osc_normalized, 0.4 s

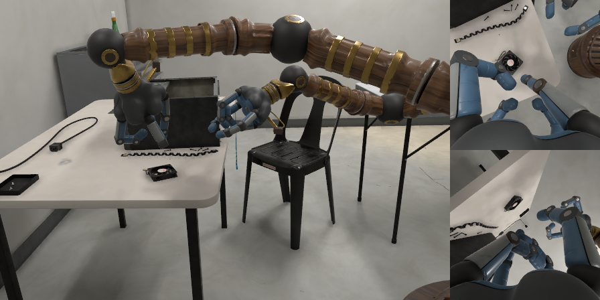R 718 432 124, 30 86 -42, 15 39 91, 0, tips 0 34 114, 47 0 178, 0 -8 139, -15 0 179. L 727 611 143, 19 -49 -85, -40 -83 39, 14, tips 0 0 179, 34 0 132, 0 -34 132, -34 0 132. Camera -129 1121 460, 72 -61 -35, -66 -75 -4

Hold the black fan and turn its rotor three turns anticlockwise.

done
